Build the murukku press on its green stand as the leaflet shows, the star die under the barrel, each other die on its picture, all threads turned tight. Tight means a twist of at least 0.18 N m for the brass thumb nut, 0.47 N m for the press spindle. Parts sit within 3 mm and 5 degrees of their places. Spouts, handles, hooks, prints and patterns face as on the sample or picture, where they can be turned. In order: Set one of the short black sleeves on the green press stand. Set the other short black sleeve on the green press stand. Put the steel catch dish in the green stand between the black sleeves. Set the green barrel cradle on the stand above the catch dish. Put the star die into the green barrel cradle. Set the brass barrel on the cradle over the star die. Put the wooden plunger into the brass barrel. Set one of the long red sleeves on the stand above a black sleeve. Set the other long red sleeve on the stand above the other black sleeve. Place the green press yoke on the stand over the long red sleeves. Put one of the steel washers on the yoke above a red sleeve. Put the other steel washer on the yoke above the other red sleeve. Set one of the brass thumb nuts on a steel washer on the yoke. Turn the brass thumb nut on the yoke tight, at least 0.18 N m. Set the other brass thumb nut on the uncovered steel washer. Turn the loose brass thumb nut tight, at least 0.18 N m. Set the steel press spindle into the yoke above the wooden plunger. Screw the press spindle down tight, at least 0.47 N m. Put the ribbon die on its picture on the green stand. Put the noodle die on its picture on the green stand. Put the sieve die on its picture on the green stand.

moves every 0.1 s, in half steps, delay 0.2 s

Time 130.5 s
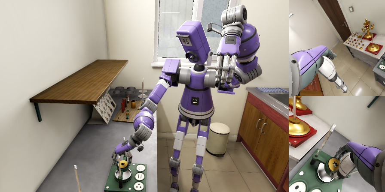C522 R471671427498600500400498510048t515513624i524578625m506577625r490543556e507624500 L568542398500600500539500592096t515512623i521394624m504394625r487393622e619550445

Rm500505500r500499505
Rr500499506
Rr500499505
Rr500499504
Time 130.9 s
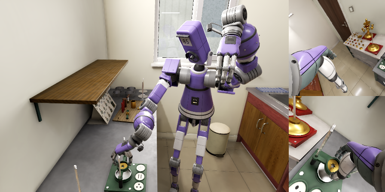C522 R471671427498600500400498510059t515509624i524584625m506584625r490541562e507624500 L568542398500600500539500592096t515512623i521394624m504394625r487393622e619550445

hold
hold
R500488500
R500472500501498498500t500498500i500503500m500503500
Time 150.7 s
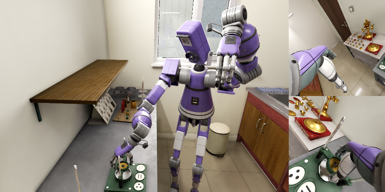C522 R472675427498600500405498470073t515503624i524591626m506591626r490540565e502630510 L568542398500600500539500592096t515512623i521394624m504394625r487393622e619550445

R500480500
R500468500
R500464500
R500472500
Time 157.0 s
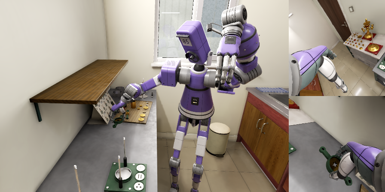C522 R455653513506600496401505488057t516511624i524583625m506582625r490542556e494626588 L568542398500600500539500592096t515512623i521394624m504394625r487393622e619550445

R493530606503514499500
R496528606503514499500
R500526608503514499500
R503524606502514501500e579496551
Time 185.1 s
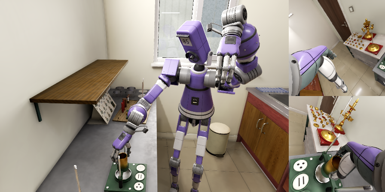C522 R471662427499600499426498433059t516509625i523583625m506583625r490541560e497631518 L568542398500600500539500592096t515512623i521394624m504394625r487393622e619550445

hold
Rr500500502
hold
hold
R499486502
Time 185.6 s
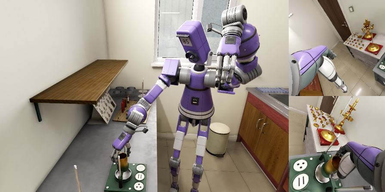C522 R471662427499600499426498433059t516510625i523584625m506584625r490540566e497631518 L568542398500600500539500592096t515512623i521394624m504394625r487393622e619550445

R494472501500502500500m500499500
R478462504501506498500m500500499
R459458511501510498500m500500499
R441456527499516497500m500501500
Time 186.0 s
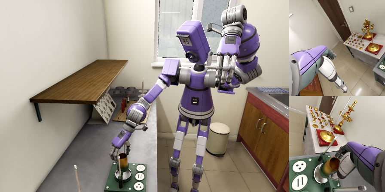C522 R468656428500600499424499435059t516510625i523584625m506583625r490540566e496629517 L568542398500600500539500592096t515512623i521394624m504394625r487393622e619550445

R428458546501520496500m500500501
R438470567502522497500
R452484586501522498500
R469498597501520498500
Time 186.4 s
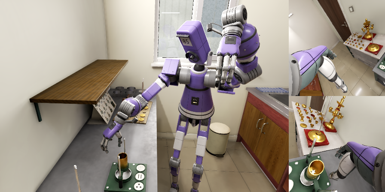C522 R456649438502600499416501446059t516510625i523584625m506584626r490540566e490625521 L568542398500600500539500592096t515512623i521394624m504394625r487393622e619550445

R480506602501518498500e478512586
R488512608501516498500e481510596
R495514605501516498500e488510596
R497514604501516498500
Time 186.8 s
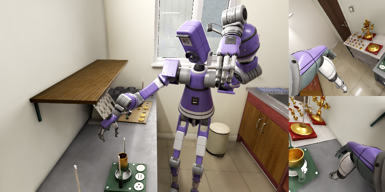C522 R450649460502600499409502458059t516510625i523584625m506583626r490540566e485628540 L568542398500600500539500592096t515512623i521394624m504394625r487393622e619550445

R498514607501516498500
R495512608501516498500
R493510606501518498500
R495508608501518498500
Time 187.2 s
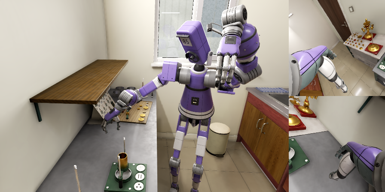C522 R450652483503600498405502470059t516510625i523584625m506583626r490540566e485628562 L568542398500600500539500592096t515512623i521394624m504394625r487393622e619550445

R495506608501518498500
R494506609501520498500
R495508608503520499500
R496510606503518499500
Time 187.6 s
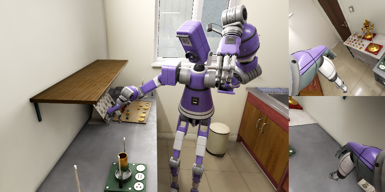C522 R448653510503600498401503485059t516510625i523584625m506583626r490540566e492629581 L568542398500600500539500592096t515512623i521394624m504394625r487393622e619550445

R496510606503518499500
R498510610503518499500
R498510610503518499500
R498510607500518500500
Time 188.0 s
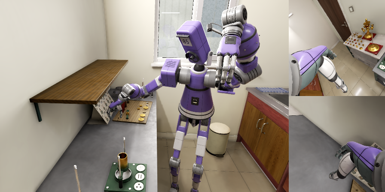C522 R448655531503600498400503497059t516510625i523584625m506583626r490540566e505632595 L568542398500600500539500592096t515512623i521394624m504394625r487393622e619550445

R498510607500518500500e565502546
R499508605502518501500e561496541
R500506608502518501500
R499504605502518501500
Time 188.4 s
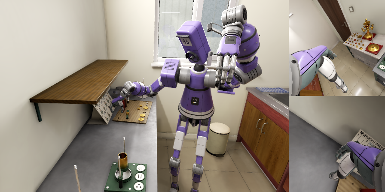C522 R447657557502600497401503512059t516510625i523584625m506583626r490540566e520633605 L568542398500600500539500592096t515512623i521394624m504394625r487393622e619550445

R500506608503518499500
R502506608502518501500
R502506608502520501500
R502506605502518501500
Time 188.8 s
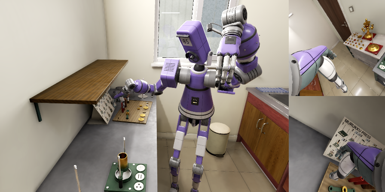C522 R447658581502600498403502526059t516510625i523584625m506583626r490540566e532632610 L568542398500600500539500592096t515512623i521394624m504394625r487393622e619550445

R504508609503518502500e541486518
R504508609503520502500e537486517
R503508606502520501500
R504508609502518501500
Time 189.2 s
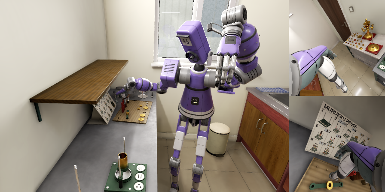C522 R448659602501600499407501538059t516510625i523584625m506583626r490540566e540630614 L568542398500600500539500592096t515512623i521394624m504394625r487393622e619550445

R504508609501518503500
R505510604501518503500
R505512604503518502500
R502512600503518502500
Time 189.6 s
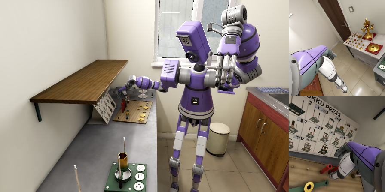C522 R449661626500600499414500550059t516510625i523584625m506583626r490540566e544627616 L568542398500600500539500592096t515512623i521394624m504394625r487393622e619550445

R502514590503516502500
R503514567502512501500
R503512543503508499500
R501508520
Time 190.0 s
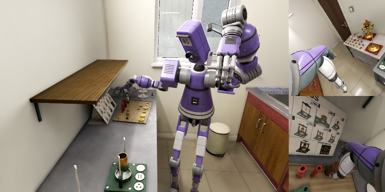C522 R450664646499600500420499561059t516510625i523584625m506583626r490540566e544625617 L568542398500600500539500592096t515512623i521394624m504394625r487393622e619550445

hold
hold
hold
R500512500
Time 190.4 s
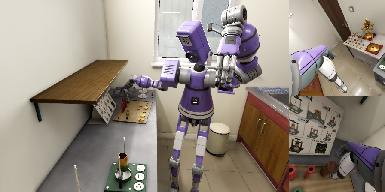C522 R450665648499600501421498561059t516510625i523584625m506583626r490540566e543625617 L568542398500600500539500592096t515512623i521394624m504394625r487393622e619550445

R500522500
R500526500
R500528500
R498524499
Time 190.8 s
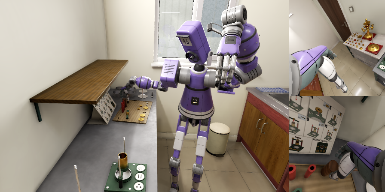C522 R450670648499600501421498561059t516510625i523584625m506583626r490540566e543627616 L568542398500600500539500592096t515512623i521394624m504394625r487393622e619550445

R500516500
R500508500
hold
hold
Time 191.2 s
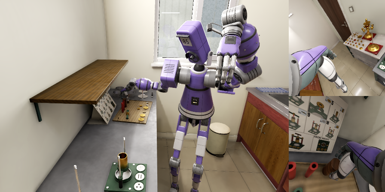C522 R450673648499600501421498561059t516510625i523584625m506583626r490540566e543628615 L568542398500600500539500592096t515512623i521394624m504394625r487393622e619550445

Rt499502500i500497500m500497500
Rt499504500i500495500m500495500
Rt500504500m500495500
Rt500504500i500495500m500494500
Rt500504500i500495500m500494500
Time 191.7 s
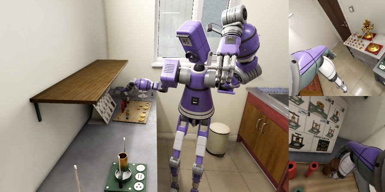C522 R450673648499600501421498561050t515513625i523579625m506578626r490540566e543628615 L568542398500600500539500592096t515512623i521394624m504394625r487393622e619550445

Rt500504500i500495500m500494500
Rt500504500i500495500m500494500
Rt500505500i500495500m500494500
Rt500505500i500495500m500499500
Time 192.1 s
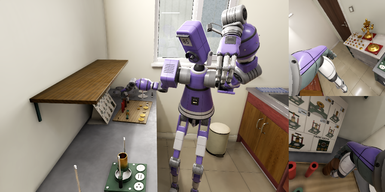C522 R450673648499600501421498561039t515518625i523572626m506571626r490540566e543628615 L568542398500600500539500592096t515512623i521394624m504394625r487393622e619550445

Rt500500499i500495500m500500499
Rt500507499i500497499m500495498
Rt501518496i499493498m500489497r500501498
Rt502523495i499491498m500489497r500500497
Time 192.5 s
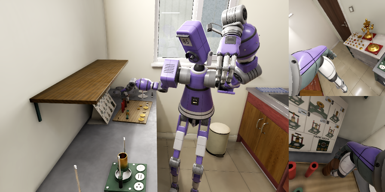C522 R450673648499600501421498561036t515519624i524570625m506569625r490540565e543628615 L568542398500600500539500592096t515512623i521394624m504394625r487393622e619550445

Ri499491498r500500497
Rt502522495i499490497m500489496r500500497
Rt502522495r500500497
Rt502523494m499488496r500500497
Rt502524494i498490498r500501497
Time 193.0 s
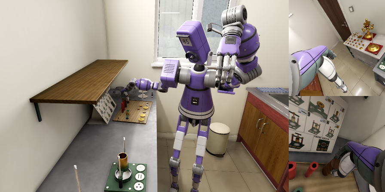C522 R450673648499600501421498561035t515519624i524569625m507569625r490540561e543628615 L568542398500600500539500592096t515512623i521394624m504394625r487393622e619550445

Ri498489498r500501497
R500496500t502525494
R498486499i499488497m500487496r500501498
R494472494t502526493
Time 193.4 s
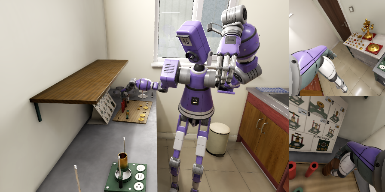C522 R450673648499600501421498561035t515520624i523570626m506569625r490541557e543628615 L568542398500600500539500592096t515512623i521394624m504394625r487393622e619550445

R481460478502496504500i499487496m500487495r500501499
R466452460503490507500t502528492m500486494r500501499
R458450440504486508500t503529491i498486496m500485494
R457452425504486508500
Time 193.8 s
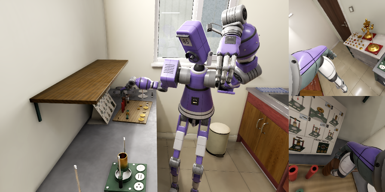C522 R445665643496600503419495558034t515520624i524569625m506569625r490543556e541626616 L568542398500600500539500592096t515512623i521394624m504394625r487393622e619550445

R460458413504484508500
R470466405506482506500
R483474400504482505500
R494484395501482506500
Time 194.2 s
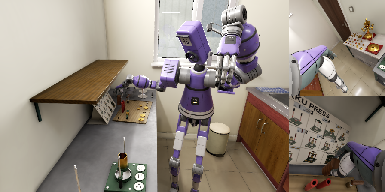C522 R437655625490599506413488548034t515520624i524569625m506569625r490543555e537627615 L568542398500600500539500592096t515512623i521394624m504394625r487393622e619550445

R502492393501482503500
R508498395500484500500
R512500392499484502500
R514500394499484502500e489512488
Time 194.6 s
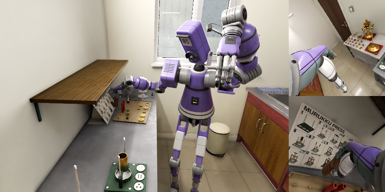C522 R436653604487599506408486537034t515520624i524569625m506569625r490543555e535630612 L568542398500600500539500592096t515512623i521394624m504394625r487393622e619550445

R514500394500484500500e480510487
R512498392500484500500e471510483
R507494394499484502500e461510479
R503490391499484502500e452508475
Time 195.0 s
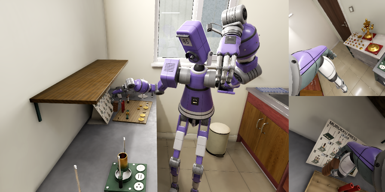C522 R439653578485599504404484524034t515520624i524569625m506569625r490543555e530633609 L568542398500600500539500592096t515512623i521394624m504394625r487393622e619550445

R501488395498484499500e446504473
R501486395498484499500
R503484396500484500500
R507482394500482500500
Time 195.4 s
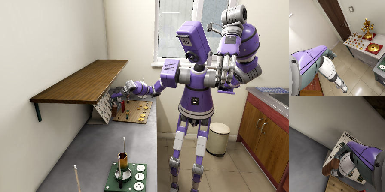C522 R440651554484599502402484513034t515520624i524569625m506569625r490543555e519634603 L568542398500600500539500592096t515512623i521394624m504394625r487393622e619550445

R510482396498482499500
R513484395499482497500e435486456
R513484395499482497500e434480455
R512482397498482499500
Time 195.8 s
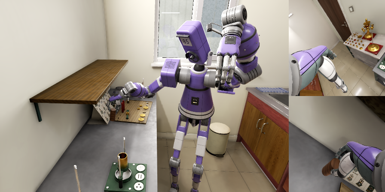C522 R442647530485599500401485500034t515520624i524569625m506569625r490543555e504633593 L568542398500600500539500592096t515512623i521394624m504394625r487393622e619550445

R508480395498482499500
R504478394498480499500
R497476397500482500500
R495474396500482500500
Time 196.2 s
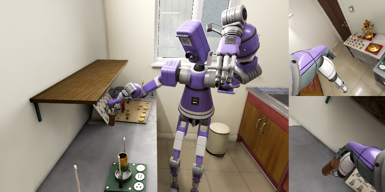C522 R444643507486599498402485486034t516520624i524569625m506569625r490543555e491628580 L568542398500600500539500592096t515512623i521394624m504394625r487393622e619550445

R500474399498480499500
R511474394497478498500
R522478399499480497500
R532480399501478496500
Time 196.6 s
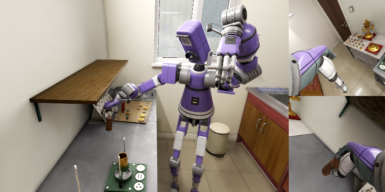C522 R444638484487599497405486472034t516520624i524569625m506569625r490543555e482623562 L568542398500600500539500592096t515512623i521394624m504394625r487393622e619550445

R539480399499478494500
R545482400499478494500
R546484406501478496500
R546486406501476496500
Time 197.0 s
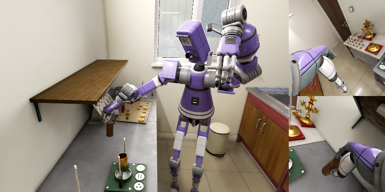C522 R451634465490599496409490459034t516520624i524569625m506569625r490543555e482623542 L568542398500600500539500592096t515512623i521394624m504394625r487393622e619550445

R549488405502478494500
R552490405503478495500
R550492411503478495500
R546494420502480497500
